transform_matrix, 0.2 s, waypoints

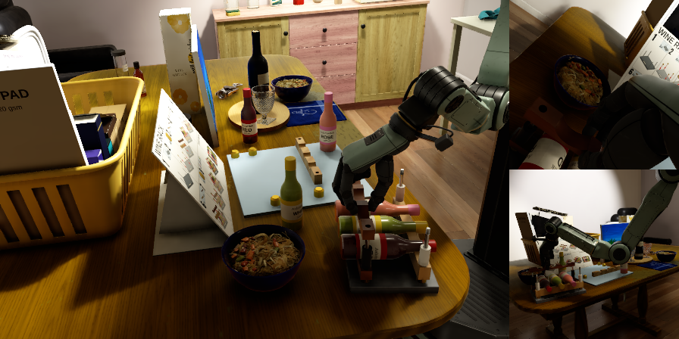R 696 136 149, 1 -2 -100, 86 -52 2, 17, tips 20 39 149, 31 75 150, 8 75 150, -14 51 67. Base. Camera 1233 747 666, -39 -79 -47, -88 47 -6
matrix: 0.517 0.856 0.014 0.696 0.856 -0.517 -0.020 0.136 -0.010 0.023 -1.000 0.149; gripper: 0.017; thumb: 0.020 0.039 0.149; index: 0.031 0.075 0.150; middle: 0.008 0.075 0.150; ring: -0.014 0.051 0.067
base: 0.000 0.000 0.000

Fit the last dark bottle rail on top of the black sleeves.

matrix: 0.518 0.855 0.014 0.696 0.855 -0.518 -0.020 0.136 -0.010 0.022 -1.000 0.145; gripper: 0.002; thumb: 0.022 0.058 0.142; index: 0.029 0.065 0.147; middle: 0.007 0.064 0.146; ring: -0.013 0.051 0.068
